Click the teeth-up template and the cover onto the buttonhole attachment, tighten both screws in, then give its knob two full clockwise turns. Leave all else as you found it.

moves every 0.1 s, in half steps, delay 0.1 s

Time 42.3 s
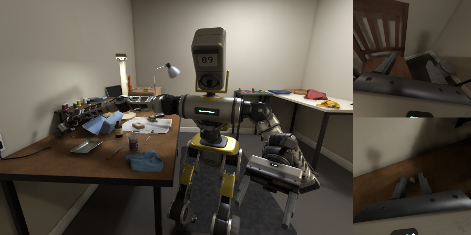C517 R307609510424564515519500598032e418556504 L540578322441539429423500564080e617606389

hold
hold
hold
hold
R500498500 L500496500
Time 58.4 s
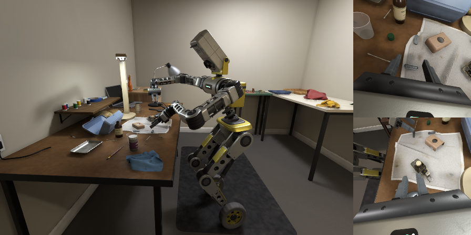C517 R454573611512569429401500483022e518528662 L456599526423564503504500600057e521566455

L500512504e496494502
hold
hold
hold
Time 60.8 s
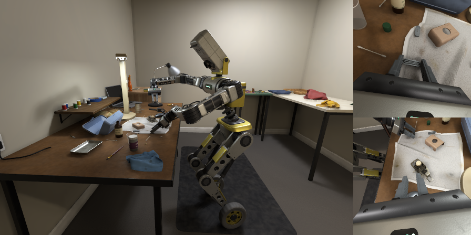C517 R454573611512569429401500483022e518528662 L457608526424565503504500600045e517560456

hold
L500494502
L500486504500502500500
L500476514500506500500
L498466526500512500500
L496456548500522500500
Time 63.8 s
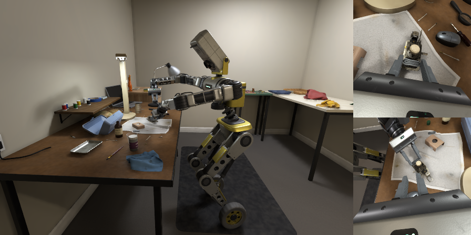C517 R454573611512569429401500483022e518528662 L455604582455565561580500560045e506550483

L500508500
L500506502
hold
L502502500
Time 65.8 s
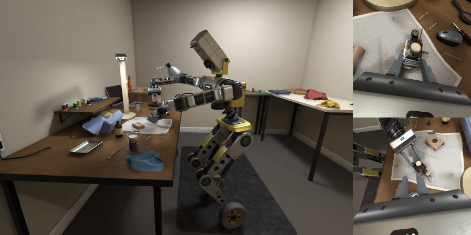C517 R454573611512569429401500483022e518528662 L455605582454566560580500560045e506551484

hold
L500502502500498502500
L500502502500496504500
L500502502
L500504500e500498500
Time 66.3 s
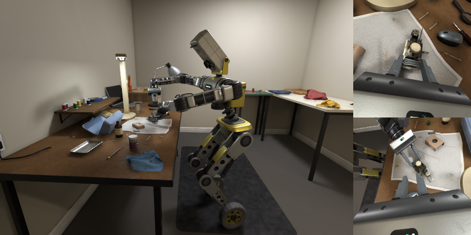C517 R454573611512569429401500483022e518528662 L455605582453565560579501562045e507552484

L500506500e500498502
L500506500e500500502
L500508500
L498512502
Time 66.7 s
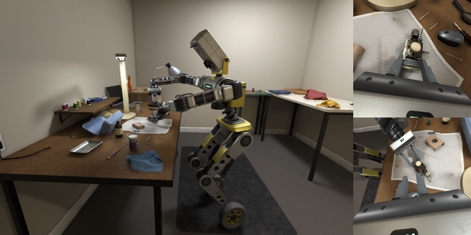C517 R454573611512569429401500483022e518528662 L455606582452565560579501562045e507552484

L498516502500500500500
L500520500
L500520500
L500522500
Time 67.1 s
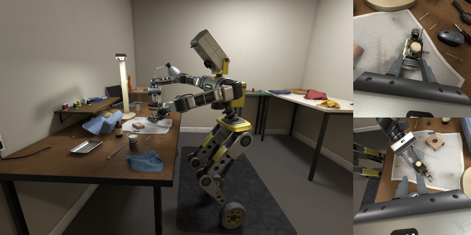C517 R454573611512569429401500483022e518528662 L454606582452563561579501562045e507553484

hold
hold
L500518498
L500514498
L500506498
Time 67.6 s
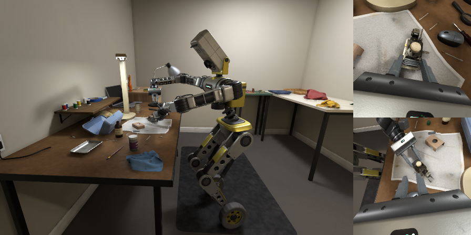C517 R454573611512569429401500483022e518528662 L454607582452563561579501562045e507554484

L502496498
L502492498
L500490498
hold
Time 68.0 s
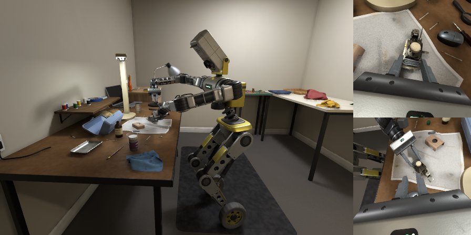C517 R454573611512569429401500483022e518528662 L455605582452564560579501562045e507553484

hold
hold
hold
L500494500
L500486500
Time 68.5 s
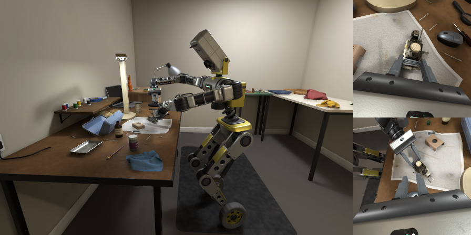C517 R454573611512569429401500483022e518528662 L455605582452564560579501562045e507552484

L500478500
L500476500
L502484500
L500494500
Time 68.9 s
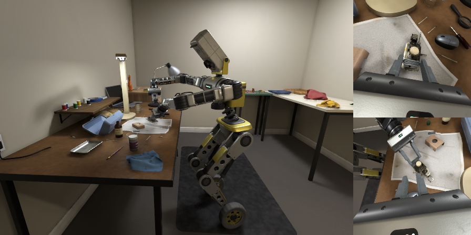C517 R454573611512569429401500483022e518528662 L455600582452564560579501562045e506550483

L500506502
L500518502498500498500
L500526502498498498500
L500526502
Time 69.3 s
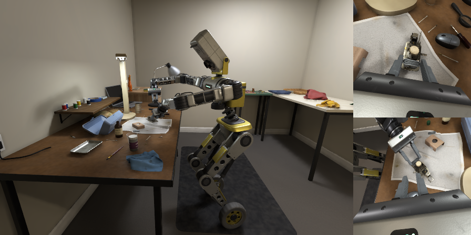C517 R454573611512569429401500483022e518528662 L455602582452565559579501562045e506550484

L500522500e500504506
L498518500e500502504
L498514502
L500518500
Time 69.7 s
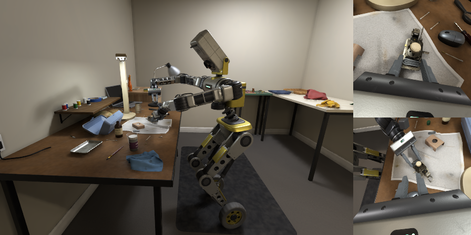C517 R454573611512569429401500483022e518528662 L454606582452565559578501562045e506552485

L500518500
L500520500
hold
hold
hold
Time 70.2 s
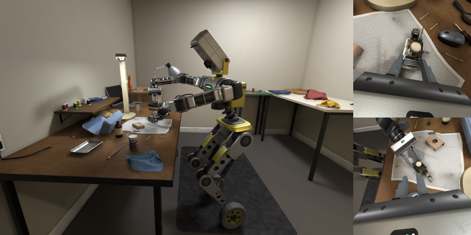C517 R454573611512569429401500483022e518528662 L454607583452564560578501562045e507553485

L500516500
L500512498
L500506498
L500502498
L502498498
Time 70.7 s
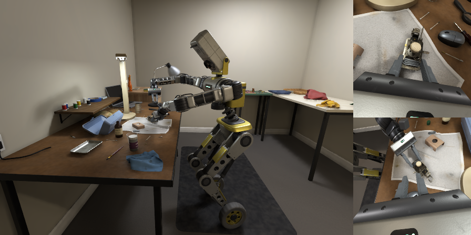C517 R454573611512569429401500483022e518529662 L454606583452565559578501562045e507553485

L502496498
L500494500
hold
L500498500
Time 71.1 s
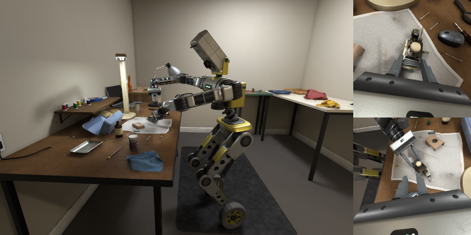C517 R454573611512569429401500483022e518529662 L455606582452565559578501562045e506552485

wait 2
L500502500
L500504500500500500510
L500504500500500500507
hold
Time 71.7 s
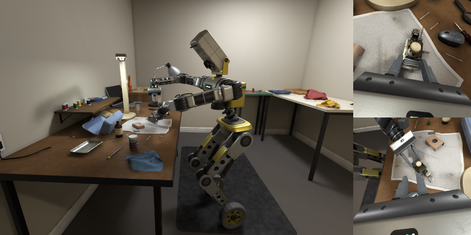C517 R454573611512569429401500483022e518528662 L455606582452565559578501562055e506552485

hold
hold
L500498500
L500496500
hold
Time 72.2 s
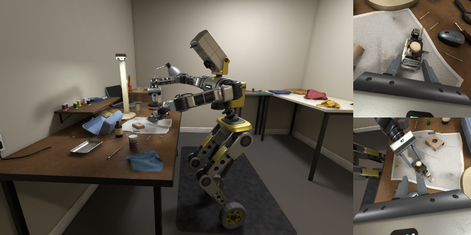C517 R454573611512569429401500483022e518528662 L455606582452565559578501562052e506552485

hold
L500500500500500500478
hold
hold
hold
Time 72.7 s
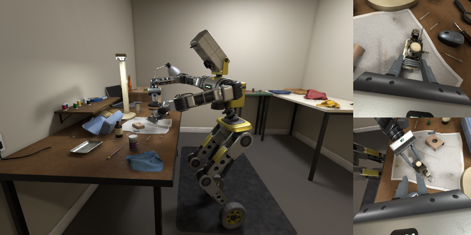C517 R454573611512569429401500483022e518528662 L455605582452565559578501562045e506552485

L500498500
L500496500
L500492500
L500488500
L500484500
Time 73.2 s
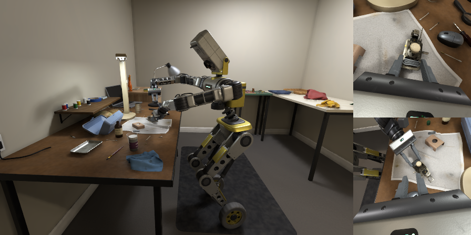C517 R454573611512569429401500483022e518528662 L455605582452565559578501562045e506551485

L500486500
L500490500
L500494500
hold
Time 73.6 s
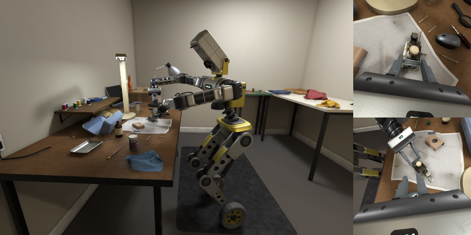C517 R454573611512569429401500483022e518528662 L455602582452565559578501562045e506550484

hold
hold
L500506500
L498512500498500500500
L500516500
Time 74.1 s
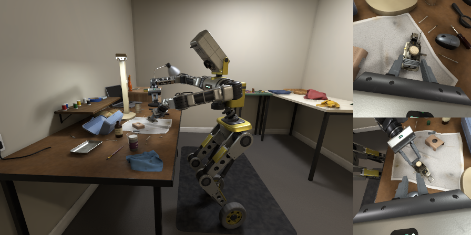C517 R454573611512569429401500483022e518528662 L455602582452565559578501562045e506550484

L500520500498500498500
L500522500
L500520502
L500520502
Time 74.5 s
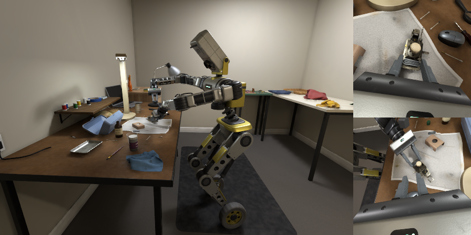C517 R454573611512569429401500483022e518528662 L454606582453567558578501562045e506552486

L498524502
L498526500
L500528500
L500528500
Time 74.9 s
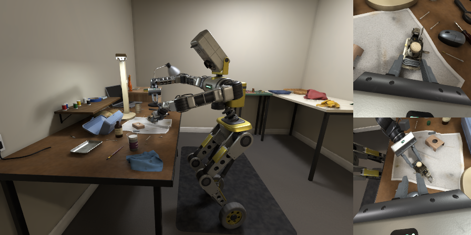C517 R454573611512569429401500483022e518528662 L454607583452565559578501562045e507553486

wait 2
L500526500
L500522500
L500516500e498492508
L500510498
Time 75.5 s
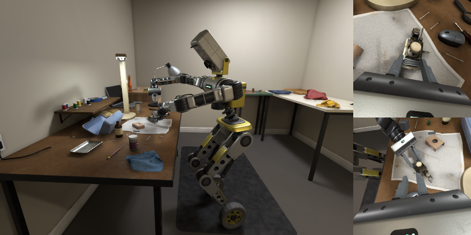C517 R454573611512569429401500483022e518528662 L454607583452565559578501562045e507553485

L500504498496500498500
L500498498
L502494498
L500494500
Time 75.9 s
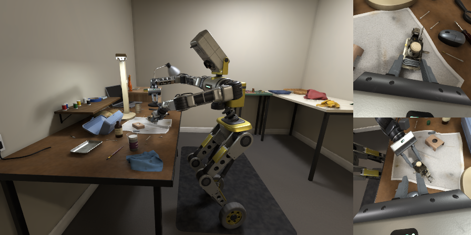C517 R454573611512569429401500483022e518528662 L454606583453566558578501562045e506551486

L500494500
hold
L500498500
hold
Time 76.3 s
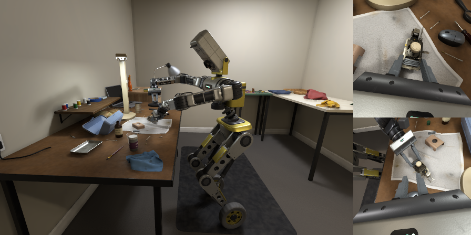C517 R454573611512569429401500483022e518528662 L454605582453567558578502562045e506551486

hold
L500502500
L500504500500500500512
hold
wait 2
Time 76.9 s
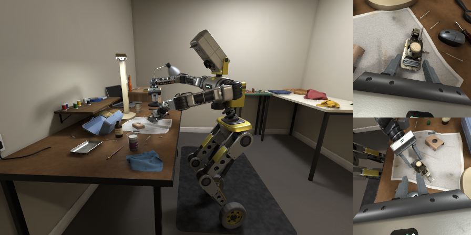C517 R454573611512569429401500483022e518528662 L454606582453567558578502562057e506551486

L500500500
L502492498
L502482496
L502468492
L500456488500500500519
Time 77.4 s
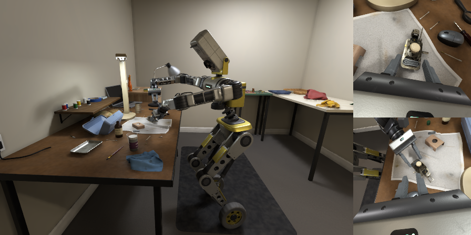C517 R454573611512569429401500483022e518528662 L455604582453567558578502562057e506550485

L492452478
L482456470502500500500
L466466458
L454476450e502476472
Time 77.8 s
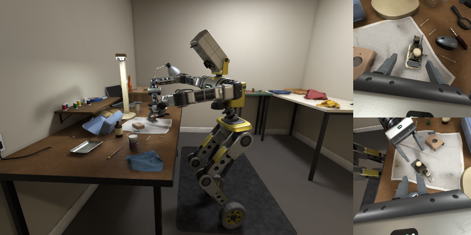C517 R454573611512569429401500483022e518528662 L453594578453566558578501562076e505544480

L446488444502500500500e504480472
L444494442
L444502442502502502500
L444506444
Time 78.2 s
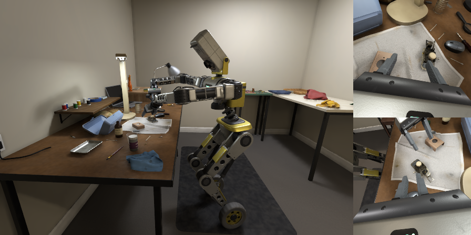C517 R454573611512569429401500483022e518528662 L442591566453566559578500562076e506540474

L450514448502500500500
L456518454
L466522466
L478522478
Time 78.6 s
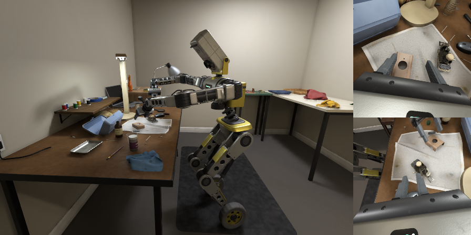C517 R454573611512569429401500483022e518528662 L431593555453565560579500562076e507545472

L490518490
L496510496
L500506500
hold
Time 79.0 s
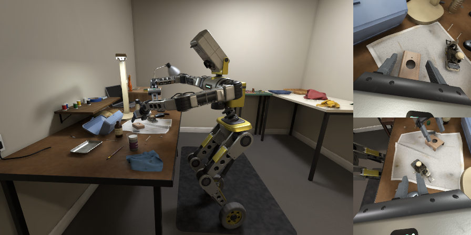C517 R454573611512569429401500483022e518528662 L428597552453565560579500562076e508549473

hold
hold
L500504500
L500512500
L502520500
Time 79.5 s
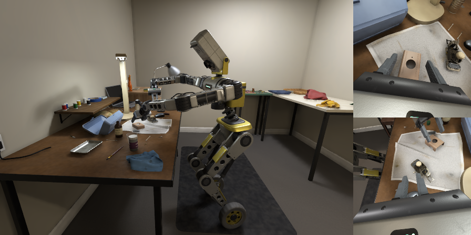C517 R454573611512569429401500483022e518528662 L428598552453565560579500562076e508549473

L502526500502502502500
L502528500
L500524500
L500516500
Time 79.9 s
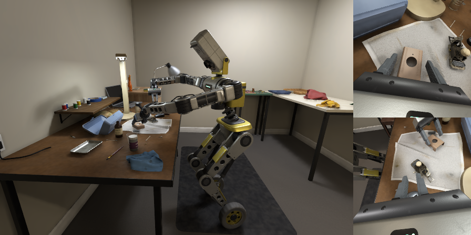C517 R454573611512569429401500483022e518528662 L428603552453564561579500561076e508552473

L500510500
L500504500
hold
L500500500500500500469
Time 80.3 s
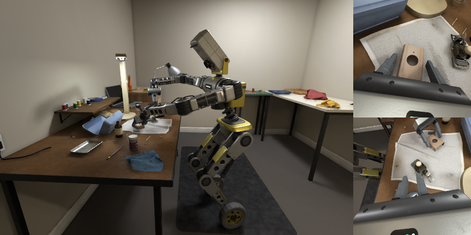C517 R454573611512569429401500483022e518528662 L428605552453564561579500561076e509554474

hold
hold
hold
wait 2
L500494500
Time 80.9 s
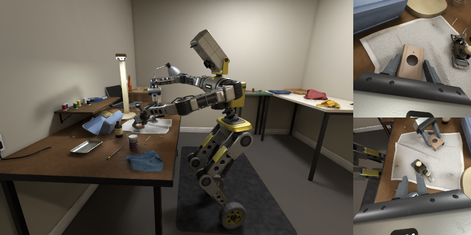C517 R454573611512569429401500483022e518528662 L428605552453564561579500561060e509554474

L502488504
L508476512
L514466522
L524460538
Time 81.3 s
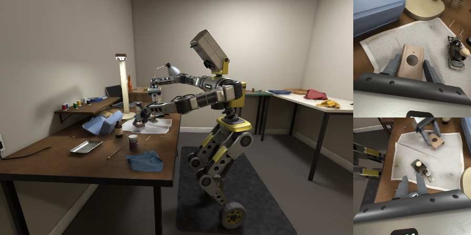C517 R454573611512569429401500483022e518528662 L429602553453564561579500561060e508552473

L534456554
L540458568
L544464574
L546472574
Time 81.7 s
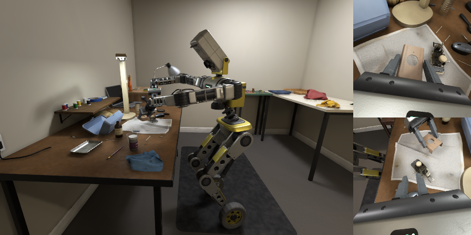C517 R454573611512569429401500483022e518528662 L437593566453564561579501561060e506544475

L546478574
L542490570502498500500
L538500562
L530508548e498502532
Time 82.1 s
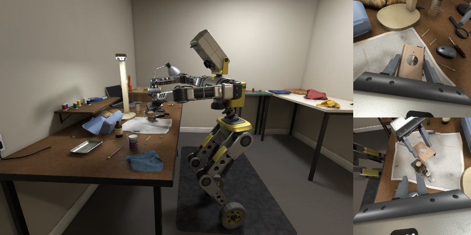C517 R454573611512569429401500483022e518528662 L446589581452563561579500562060e505540483

L520512534
L510514518
L504512506
hold
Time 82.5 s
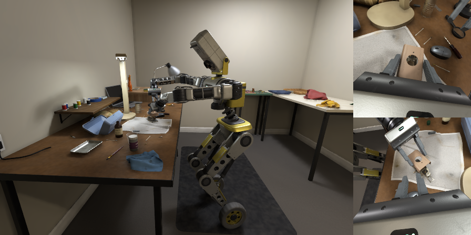C517 R454573611512569429401500483022e518528662 L450592588452563561579500562060e504541489

L500502500
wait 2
L500504500
L500510500
L502518500498502500500
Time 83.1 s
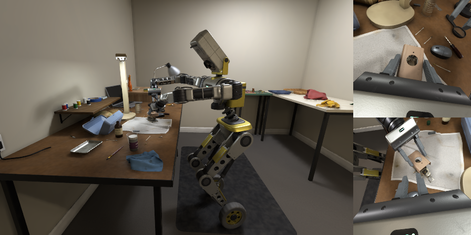C517 R454573611512569429401500483022e518528662 L450593588452563561579500562060e505542489

L502526500
L500536500
L500540500
L500536500
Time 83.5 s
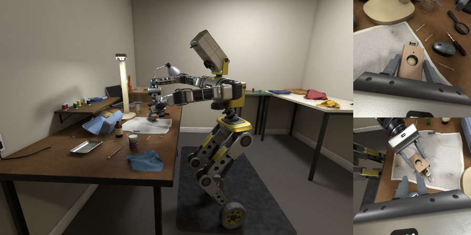C517 R454573611512569429401500483022e518528662 L451598588453564561579501561060e505546490

L500530500
L498526502
L500526502
L500532500
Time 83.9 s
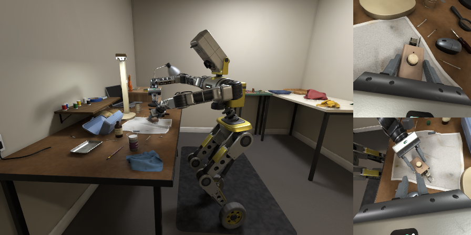C517 R454573611512569429401500483022e518528662 L450603588452563561579501561060e506550491

L498534500
L498534500
L500532500
L500526498
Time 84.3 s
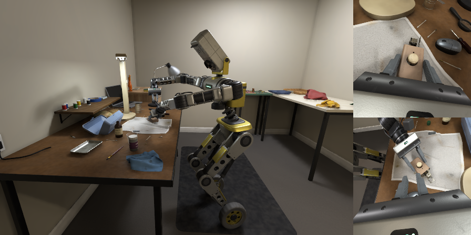C517 R454573611512569429401500483022e518528662 L450604588452562562579501561060e506551491

L500518498
L502508498
L502500496
L502494496e496482502
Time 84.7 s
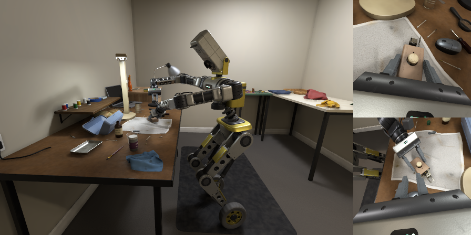C517 R454573611512569429401500483022e518529662 L450604588452562562579501561060e506550491

L502492498
hold
L500496500
hold
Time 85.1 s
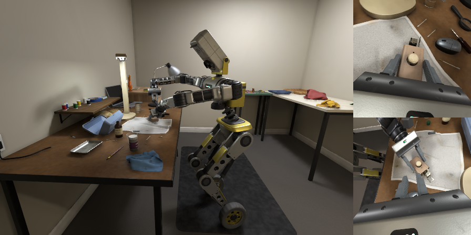C517 R454573611512569429401500483022e518528662 L451603588453564561579501561060e505548491

hold
hold
L500500500
L500504500500500500516
hold
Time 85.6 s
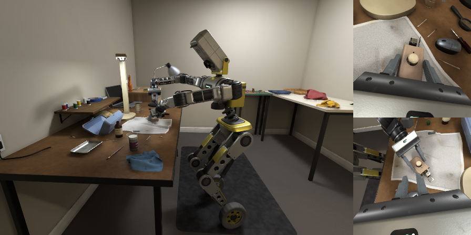C517 R454573611512569429401500483022e518528662 L450603587453564561579501561060e505548491

hold
hold
hold
L502494498
L504484496
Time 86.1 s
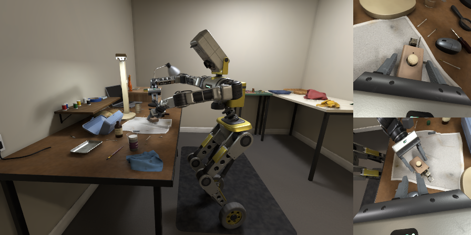C517 R454573611512569429401500483022e518528662 L450603588453564561579501561076e505548491

L504472492
L504462486500502498460
L504460474496506496460
L504466458492512496460
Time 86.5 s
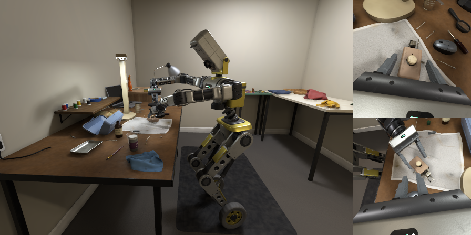C517 R454573611512569429401500483022e518528662 L451597586453564561579500561071e505545488

L504478438488518494476
L502486420484524490500
L500492406480530488500
L502496398478534488500
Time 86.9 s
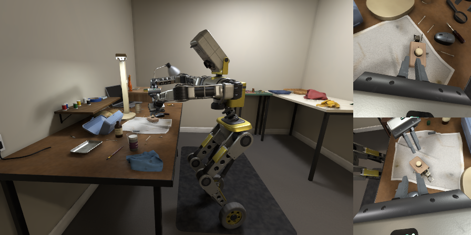C517 R454573611512569429401500483022e518528662 L452592573464572560586501550016e505537478

L504500394478536490500
L504502392476538492500
L502506390474538492500
L502506390474536494500
